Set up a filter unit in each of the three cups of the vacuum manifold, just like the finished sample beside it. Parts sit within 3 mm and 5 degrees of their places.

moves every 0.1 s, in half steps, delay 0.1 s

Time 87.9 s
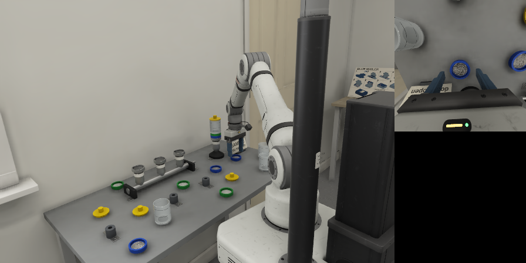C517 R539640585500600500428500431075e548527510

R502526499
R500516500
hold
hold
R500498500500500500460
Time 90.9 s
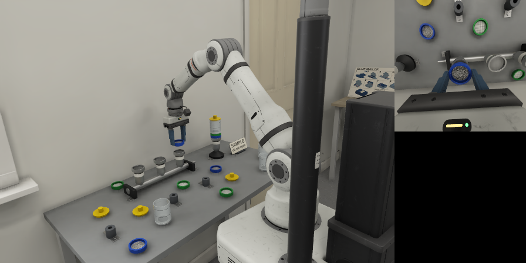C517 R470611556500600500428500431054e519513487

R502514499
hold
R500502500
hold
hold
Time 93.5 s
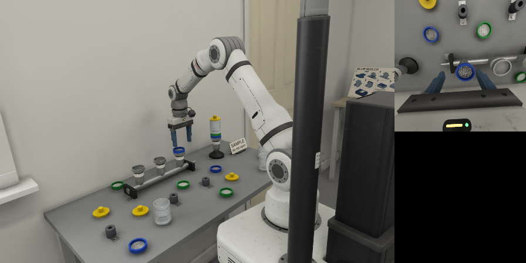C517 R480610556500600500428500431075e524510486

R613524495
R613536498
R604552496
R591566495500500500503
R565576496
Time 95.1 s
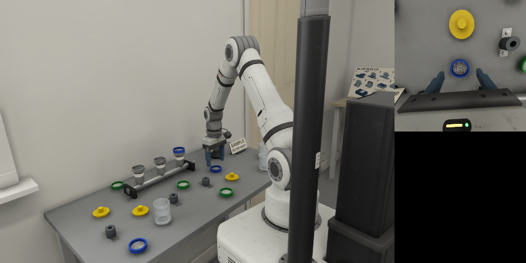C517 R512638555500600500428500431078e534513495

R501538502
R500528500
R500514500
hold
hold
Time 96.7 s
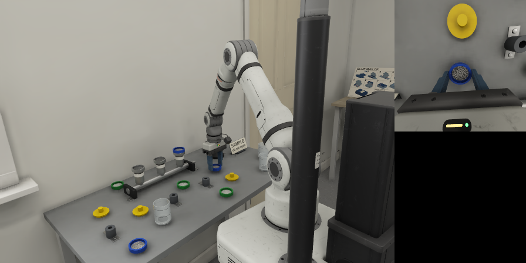C517 R511640554500600500428500431054e534512494

R440426459
R424438450
R415450447
R409456449
R404458457500500500500
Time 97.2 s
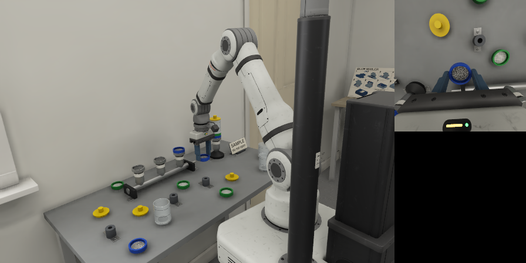C517 R494623543500600500428500431054e528504481

R401458466
R398456478
R396458487
R395460495
R398466500
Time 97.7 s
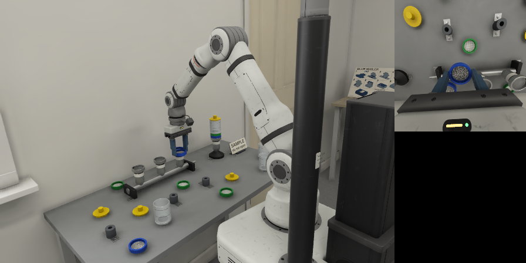C517 R471613537500600500428500431054e520505476

R412478503
R431496502
R461514500
R486524500
R500524500
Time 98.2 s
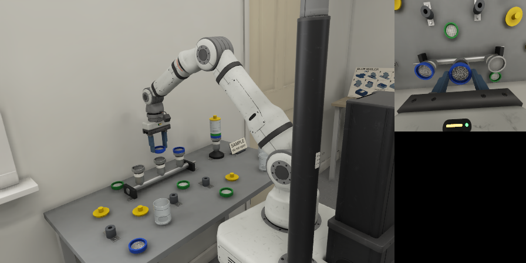C517 R451611537500600500428500431054e510512478

R501516502
hold
hold
hold
R502510499
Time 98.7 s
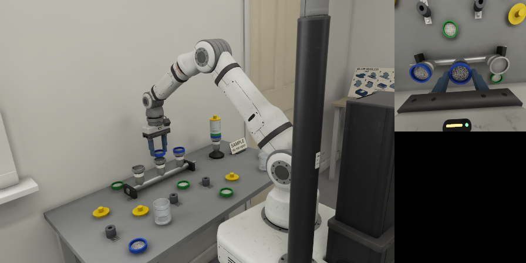C517 R451614537500600500428500431054e509513479

R500520500
R500522500
R500516500
R502514499
R500512500
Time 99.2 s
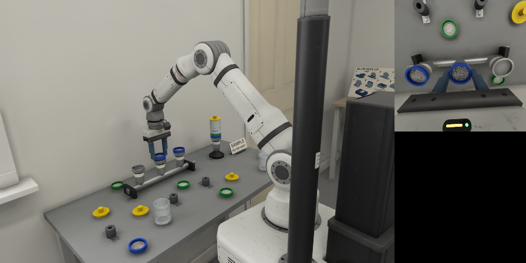C517 R451618537500600500428500431054e508514480

R500510500
R500506500500500500511
hold
hold
hold
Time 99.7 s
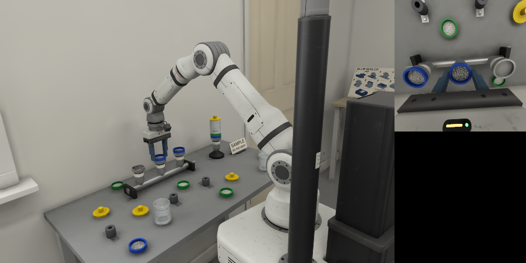C517 R451620537500600500428500431063e508515480

hold
hold
R500496500
R500480500
R499462496500500500504
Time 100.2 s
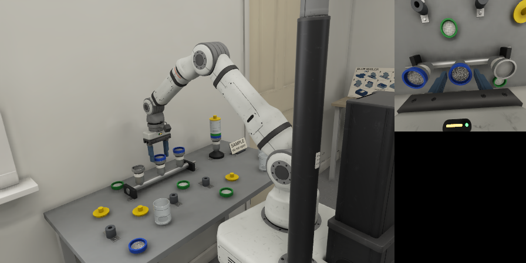C517 R451619537500600500428500431065e508514480

R497450475
R497454446500500500506
R495472416
R495494394500500500507
R492512384
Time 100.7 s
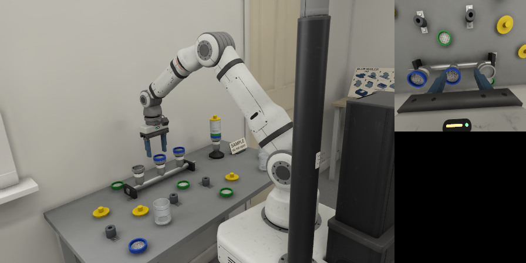C517 R450610522500600500428500431072e512506469

R493516381
R493518381
R494518382500500500504
R494518382
R494518382
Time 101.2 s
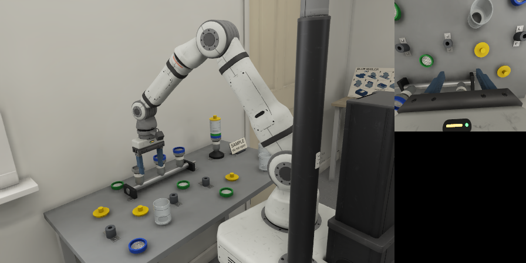C517 R449615495500600501428500431076e512501458

R494518382
R492518384
R492518384
R494518382
R494518382
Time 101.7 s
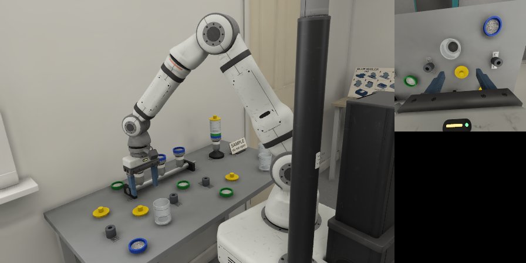C517 R447620462500600501427501431076e512498443

R494520382
R492524384
R493530388
R492540408
R495552433
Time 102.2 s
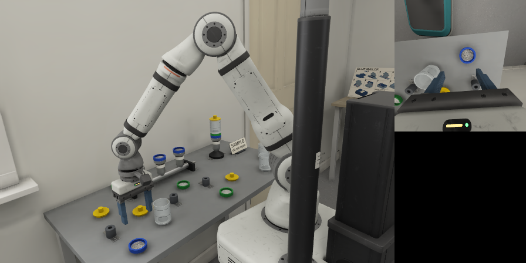C517 R445626436500600501427501431076e509498433

R498550465
R500540486
R502526499
R500516500
R498508501
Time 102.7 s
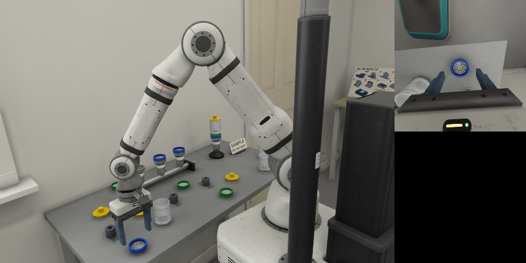C517 R445636429500600500427500431076e501503429

hold
R501500502
hold
hold
R500512500
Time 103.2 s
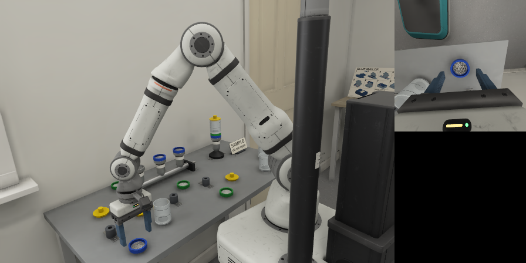C517 R445636429500600500428500431076e500503429

R501524502500500500493
R501534502
R500534500
R500526500
R500514500
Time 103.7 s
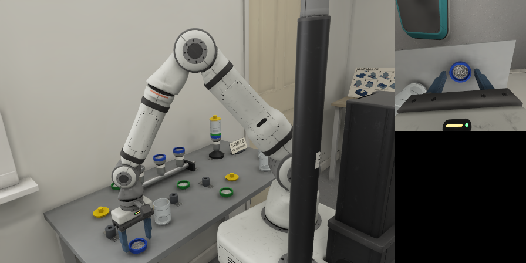C517 R445644429500600500428500431069e496507429

hold
R500502500
R500500500500500500460
R500500500500500500460
R500500500500500500460
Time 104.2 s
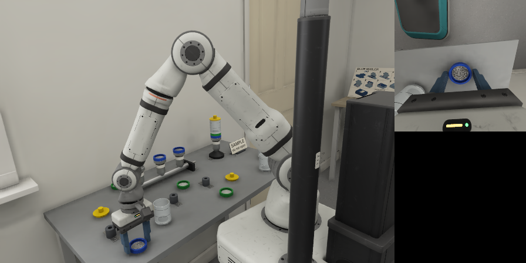C517 R445644429500600500428500431054e495507429

R500500500500500500490
R500496500500500500490
R499484506500500500490
R495468513
R484458540
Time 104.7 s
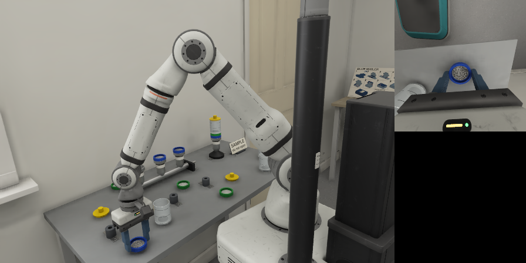C517 R445641430500600500428500431053e497506430

R473454567
R467456589
R462458597
R463460598
R465462600
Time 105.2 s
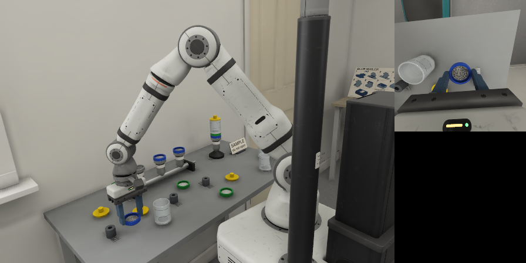C517 R436630451500600500428500431053e500505440

R469462599
R473462601
R480462601
R484462603
R491462603
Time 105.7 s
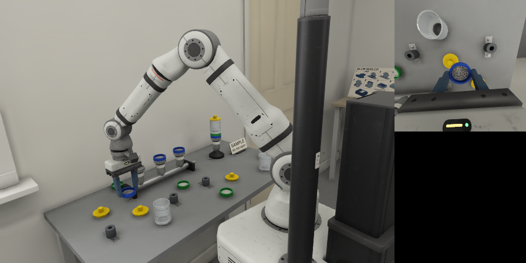C517 R430622475500600500428500431053e500506449

R495462605
R501462604
R504462604
R507462605
R507468602500500500500
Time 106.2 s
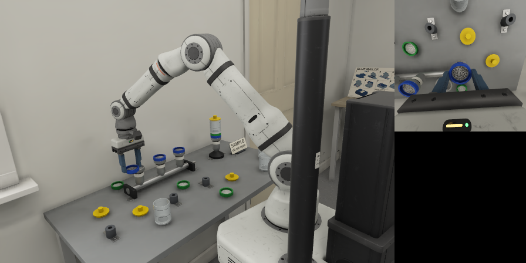C517 R430612501500600500428500431053e501509460

R506484586
R503500564
R502516535
R502522513
R500522500
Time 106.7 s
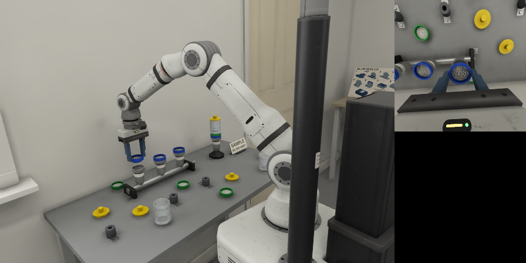C517 R431611518500600500428500431053e500514470

R499514498
hold
R502502499
hold
hold
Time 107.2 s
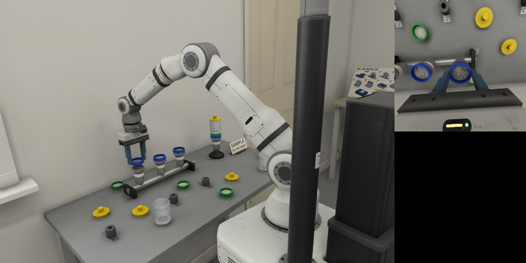C517 R431614518500600500428500431053e500515470

hold
R500508500
R500516500
R500520500
R500516500
R500514500
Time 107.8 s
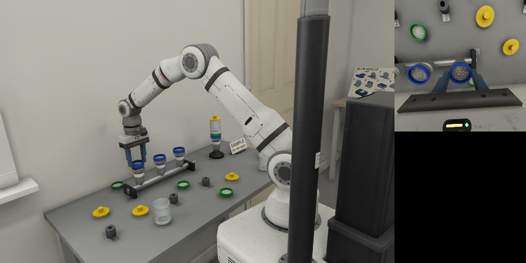C517 R431616518500600500428500431053e499516471

R500512500
R500510500
R500506500500500500512
hold
hold
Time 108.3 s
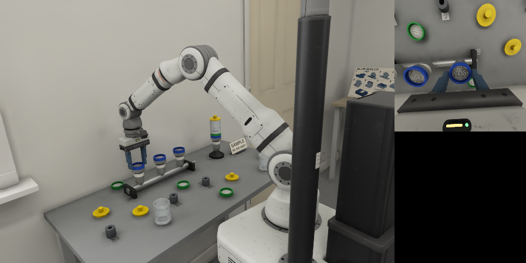C517 R431619518500600500428500431065e498517471

hold
R502494499500500500503
R500482500
R498466501500500500503
R491450504
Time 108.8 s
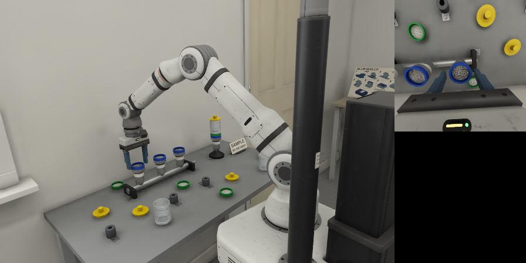C517 R431616518500600500428500431071e499516471

R477448509500500500503
R451474517
R431506523500500500503
R418538530
R420556531
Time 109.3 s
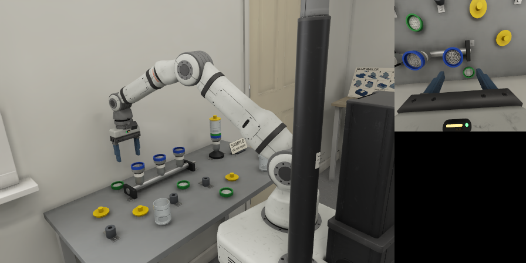C517 R418612523500600500428500431077e491525474

R426572527
R437580522
R459576514
R478566508
R492550503
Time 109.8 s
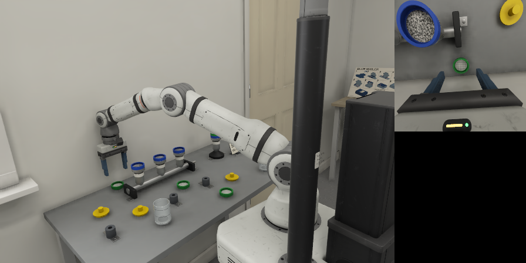C517 R405629527500600500428500431077e481545479

R498536501
R501522502
R503512501
R500506500
hold
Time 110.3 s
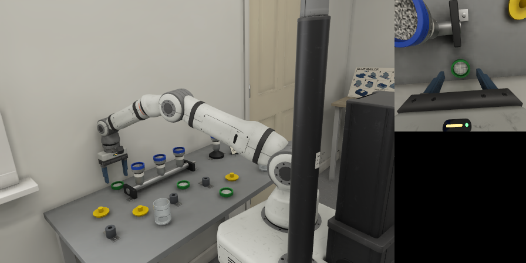C517 R404636528500600500428500431077e479550480

hold
hold
R499510498
R499524498500500500492
R499536498
R500536500
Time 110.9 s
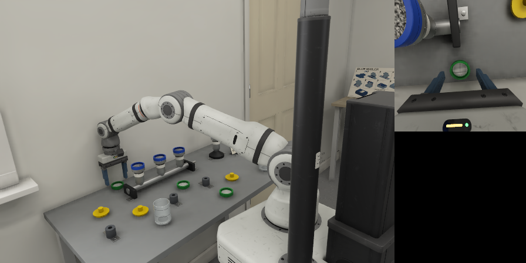C517 R404641527500600500428500431069e478552481

R500526500
R500514500
hold
hold
R500500500500500500460
R500500500500500500460
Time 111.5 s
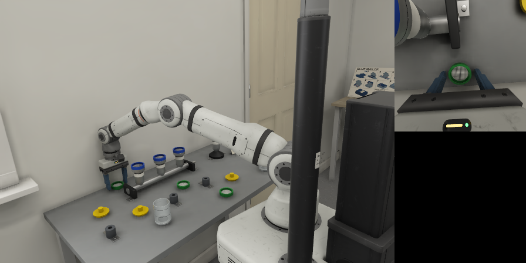C517 R404644527500600500428500431069e478554481

R500500500500500500460
R500498500500500500460
R502498499500500500460
R502498499500500500490
R500496500500500500490
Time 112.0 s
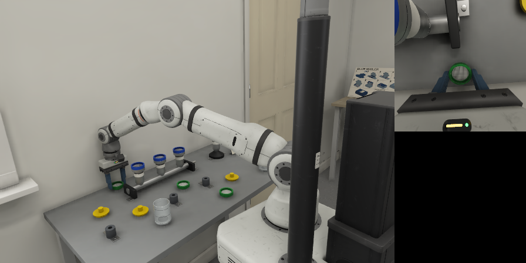C517 R404644527500600500428500431054e478554481

R500482500500500500490
R502462496
R509434489
R516412477
R522400468
